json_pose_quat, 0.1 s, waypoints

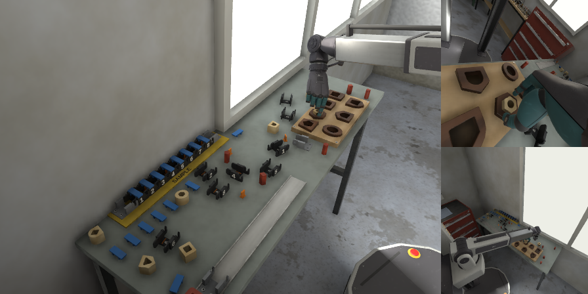R 638 48 44, 0 1 -100, -76 65 1, 23, tips 15 18 122, 15 77 123, 6 35 86, -9 31 78, -18 31 70. Base. Camera -68 1010 761, 63 -46 -62, -59 -81 0
{"arm": {"position": [0.638, 0.048, 0.044], "rotation": [0.001, 0.417, -0.909, -0.003], "gripper": 0.023, "thumb": [0.015, 0.018, 0.122], "index": [0.015, 0.077, 0.123], "middle": [0.006, 0.035, 0.086], "ring": [-0.009, 0.031, 0.078], "little": [-0.018, 0.031, 0.070]}, "base": [0.000, 0.000, 0.000]}

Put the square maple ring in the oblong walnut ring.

{"arm": {"position": [0.636, 0.053, 0.057], "rotation": [-0.003, 0.418, -0.909, 0.000], "gripper": 0.020, "thumb": [0.015, 0.021, 0.122], "index": [0.015, 0.080, 0.123], "middle": [0.006, 0.036, 0.086], "ring": [-0.009, 0.031, 0.077]}}
